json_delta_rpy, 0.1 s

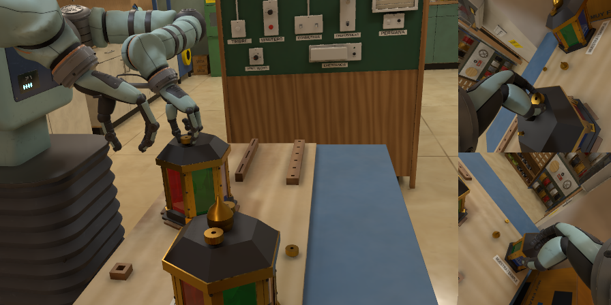R 432 -297 289, 0 0 -100, 99 16 0, 28, tips 13 19 104, 18 59 105, 3 59 105. L 425 -34 202, 0 0 -100, -94 34 0, 11, tips 12 -23 104, 13 -56 105, 6 -38 62. Base. Camera 720 -859 491, -23 91 -35, 97 21 -8

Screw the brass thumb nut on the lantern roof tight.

{"left": {"grip": 0.00, "thumb": {"thumb_x": -1.6, "thumb_y": -0.6, "thumb_z": -0.5}}}
